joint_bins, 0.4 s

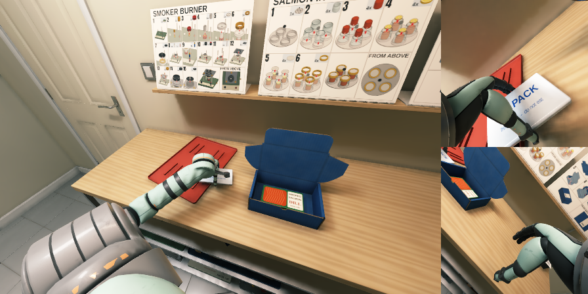R joints 45 85 -30 127 96 -70 48, 442 -248 220, 6 4 -100, 88 48 7, 70, tips 13 -2 104, 18 80 106, 4 80 105. L joints 2 43 3 116 42 -96 84, 429 441 25, 11 2 -99, -77 -63 -10, 81, tips 13 12 102, 18 -83 105, 3 -84 105. Torso joints 288. Base. Head 43 34. Camera 98 61 570, 55 57 -61, 69 -73 -6

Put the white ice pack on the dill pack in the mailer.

128 128 128 128 128 128 128 220 128 128 128 128 128 128 128 128 128 129 129 133 131 137 121 129 210 128 108 132 127 132 129 128 134 128 128 128 128 128 128 128
